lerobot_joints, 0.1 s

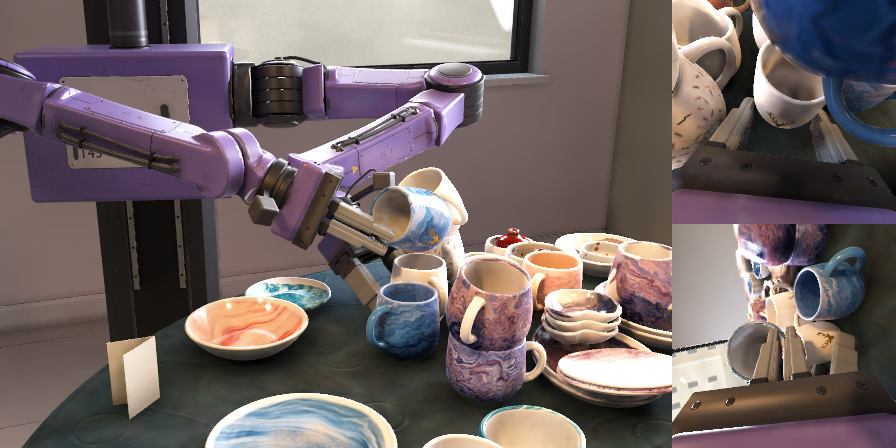R joints 101 -18 70 58 119 13 64, 509 359 125, 24 88 -41, 8 -44 -89, 8. L joints 109 82 54 137 -5 107 75, 458 395 23, 55 54 -64, 72 -69 4, 70. Torso joints 547. Camera 1350 237 414, -95 8 -30, 8 100 0
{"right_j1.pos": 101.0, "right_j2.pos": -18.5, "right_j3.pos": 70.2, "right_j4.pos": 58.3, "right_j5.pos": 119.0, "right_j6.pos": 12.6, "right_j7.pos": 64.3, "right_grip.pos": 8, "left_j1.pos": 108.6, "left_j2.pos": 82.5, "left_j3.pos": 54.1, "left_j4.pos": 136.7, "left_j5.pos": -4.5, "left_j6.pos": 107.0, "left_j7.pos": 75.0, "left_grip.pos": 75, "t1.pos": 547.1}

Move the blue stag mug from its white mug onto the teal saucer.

{"right_j1.pos": 101.0, "right_j2.pos": -17.9, "right_j3.pos": 70.5, "right_j4.pos": 58.9, "right_j5.pos": 118.8, "right_j6.pos": 12.5, "right_j7.pos": 63.8, "right_grip.pos": 0, "left_j1.pos": 108.6, "left_j2.pos": 82.5, "left_j3.pos": 54.1, "left_j4.pos": 136.8, "left_j5.pos": -4.7, "left_j6.pos": 107.2, "left_j7.pos": 75.1, "left_grip.pos": 73, "t1.pos": 547.2}
